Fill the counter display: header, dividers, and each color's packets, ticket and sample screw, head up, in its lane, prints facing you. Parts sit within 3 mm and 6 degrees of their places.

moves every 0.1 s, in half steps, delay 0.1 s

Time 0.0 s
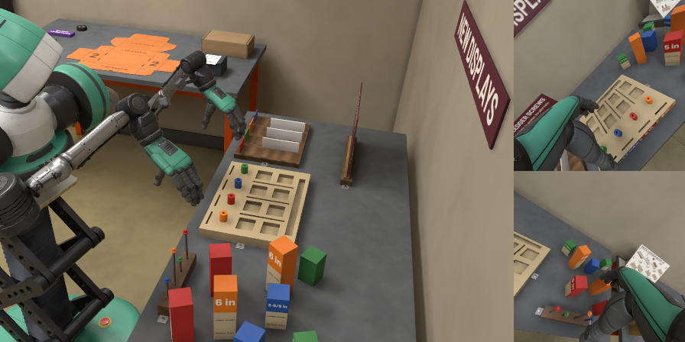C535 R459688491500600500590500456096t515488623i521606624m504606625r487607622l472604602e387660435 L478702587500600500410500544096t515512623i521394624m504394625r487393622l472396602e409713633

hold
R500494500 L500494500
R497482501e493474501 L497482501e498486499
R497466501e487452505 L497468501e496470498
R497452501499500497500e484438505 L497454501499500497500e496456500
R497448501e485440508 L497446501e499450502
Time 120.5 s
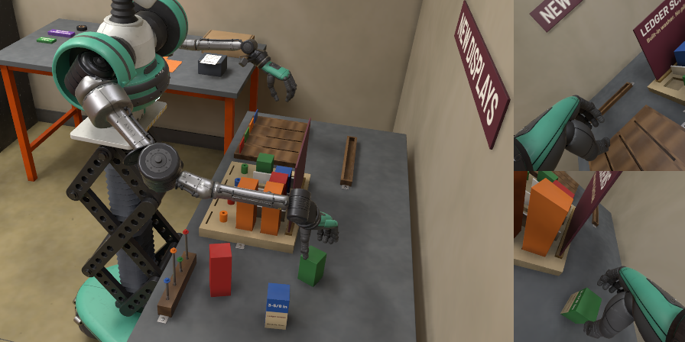C535 R546735497508599494559500581069t515504624i521589625m504588625r487589622l473589609e449672490 L530714674522597489412525540028t515475624i521432625m504432625r488431622l472429610e416677704

hold
R497510501498500499500t500502500i500499500m500499500r500499500l499501500
R495520502t500506500i500495500m500495500r500495500l499497500
R496526500
R498528499t500505500i500495500m500495500r500495500l500497500
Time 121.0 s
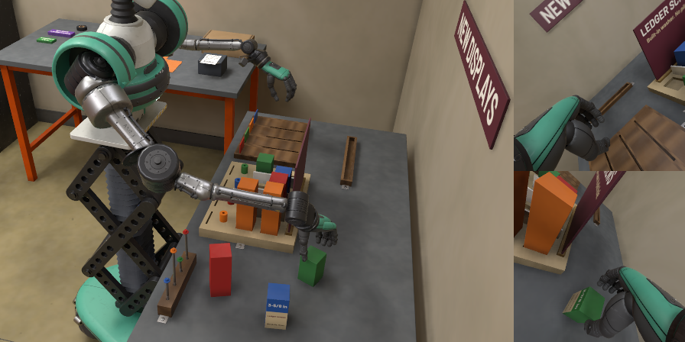C535 R545738497509599493559501581063t515508624i521586625m504586625r487586622l472587610e449673490 L530714674522597489412525540028t515475624i521432625m504432625r488431622l472429610e416677704

R499530502t500505500i500495500m500495500r500495500l500496500
R499528502i500495500m500495500r500495500l500496500
R500522500t500504500i500495500m500495500r500495500l500496500
R500516500t500504500i500495500m499500500r500495500l500497500
R500510500t500499500i500499500m500501500r500495500l500496500
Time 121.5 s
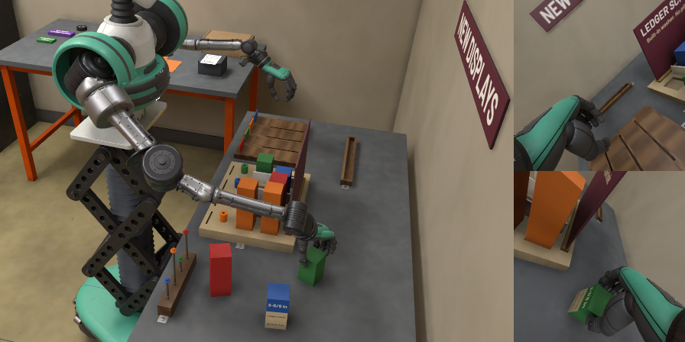C535 R545745497509599493559500581051t515513624i521579625m504579625r487579622l472581610e450675493 L530714674522597489412525540028t515475624i521432625m504432625r488431622l472429610e416677704

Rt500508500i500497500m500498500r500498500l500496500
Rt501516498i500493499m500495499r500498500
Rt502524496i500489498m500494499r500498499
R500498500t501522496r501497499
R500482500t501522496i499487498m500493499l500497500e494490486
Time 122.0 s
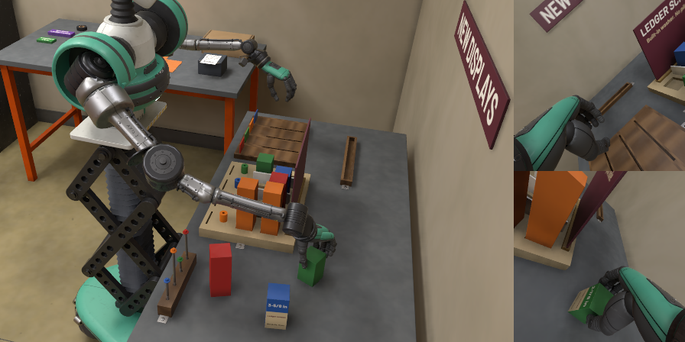C535 R545746497509599493559501581047t516516624i521578625m504578625r487577622l472577610e451675494 L530714674522597489412525541028t515475624i521432625m504432625r488431622l472429610e416677704

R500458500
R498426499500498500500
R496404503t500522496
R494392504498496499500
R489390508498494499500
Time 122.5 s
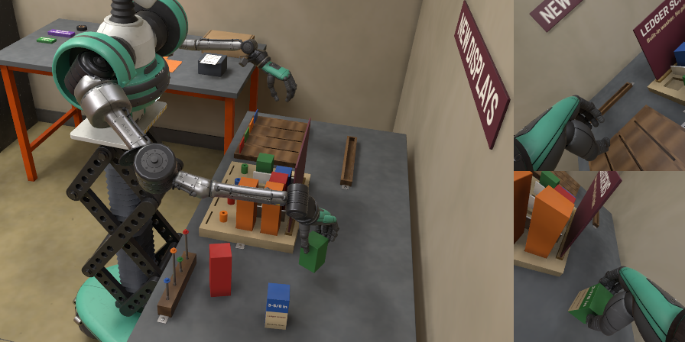C535 R545729498509599493558501581047t516516624i521578625m504577625r488577621l472574610e447672487 L530714674522597489412525540028t515475624i521432625m504432625r488431622l472429610e416677704

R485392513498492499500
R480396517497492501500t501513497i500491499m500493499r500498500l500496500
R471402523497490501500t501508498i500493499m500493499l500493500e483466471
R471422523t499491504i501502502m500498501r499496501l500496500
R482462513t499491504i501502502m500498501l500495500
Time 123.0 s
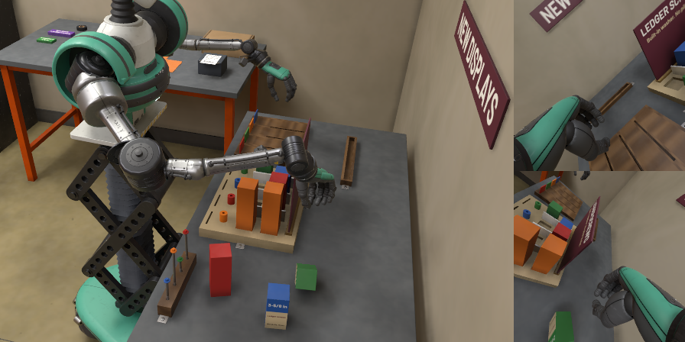C535 R539702502511599490552503586008t516541620i520561623m504566623r488573621l472569610e443663479 L530714674522597489412525540028t515475624i521432625m504432625r488431622l472429610e416677704

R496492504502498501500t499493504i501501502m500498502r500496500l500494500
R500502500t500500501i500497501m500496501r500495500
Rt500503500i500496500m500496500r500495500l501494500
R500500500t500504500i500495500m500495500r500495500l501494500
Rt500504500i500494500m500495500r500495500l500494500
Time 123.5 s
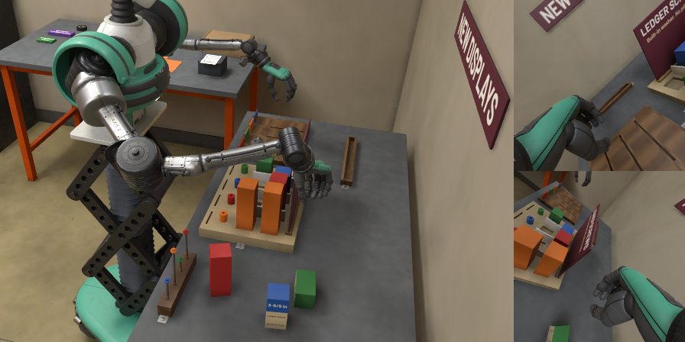C535 R538699503510599491551502586013t515534624i521561626m504563625r487566622l472561610e441662477 L530714674522597489412525540028t515475624i521432625m504432625r488431622l472429610e416677704

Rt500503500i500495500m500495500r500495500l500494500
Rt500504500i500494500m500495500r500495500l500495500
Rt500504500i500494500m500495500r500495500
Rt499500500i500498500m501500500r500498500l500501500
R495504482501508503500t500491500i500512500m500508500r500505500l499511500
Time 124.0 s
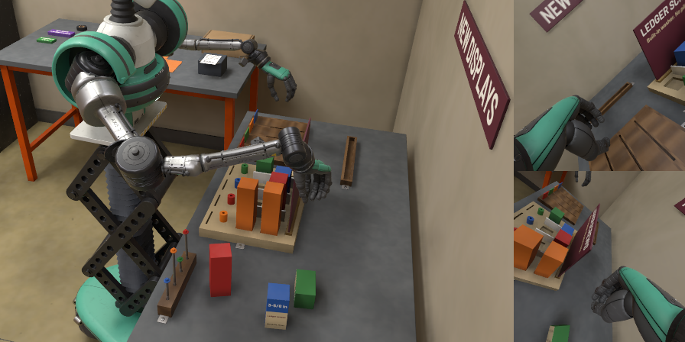C535 R538699503510599491551502586000t515539624i521553626m504555626r487559622l472554610e442662477 L530714674522597489412525540028t515475624i521432625m504432625r488431622l472429610e416677704

R489510459505520507500t500485500i500516500m500512500r500511500l500517500
R482518433510532512500t500482500i500519500m500516500r500511500l499518500
R478524418514544516500t500482500i500518499m500517500r500512500l500517500
R475528414517552515500t500482500i500519499m500518500r500515500l499519500
R475532421520554514500t500484500i500516500m500516500r500514501l501517499
